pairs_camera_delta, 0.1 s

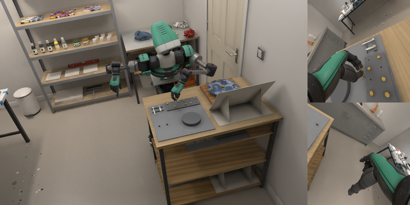R -278 -82 1985, 12 80 59, -14 60 -78, 70, tips 15 -12 123, 16 102 125, 6 44 74, -10 40 66, -22 39 60. L 178 -34 1955, 13 80 59, 84 -40 36, 6, tips 16 -36 124, 23 -57 124, 6 -57 125, -10 -42 56, -22 -42 51. Base. Camera 1246, -12 -80 -59

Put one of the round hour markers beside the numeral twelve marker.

R: position x=+0 y=+0 z=+0 rotation rx=+0.0 ry=+0.0 rz=+0.1 grip=-1 thumb thumb_x=+0 thumb_y=+0 thumb_z=+0 index index_x=+0 index_y=+3 index_z=-1 middle middle_x=+0 middle_y=+0 middle_z=+0 ring ring_x=+0 ring_y=+0 ring_z=+0 little little_x=+0 little_y=+0 little_z=+0 | L: position x=+55 y=-10 z=+3 rotation rx=-0.3 ry=-4.0 rz=-2.7 grip=-6 thumb thumb_x=+0 thumb_y=-8 thumb_z=-3 index index_x=-1 index_y=+3 index_z=-1 middle middle_x=+0 middle_y=+5 middle_z=-2 ring ring_x=+0 ring_y=+0 ring_z=+0 little little_x=+1 little_y=+0 little_z=+0 | base forward=+0 left=+0 turn_left=+0.0
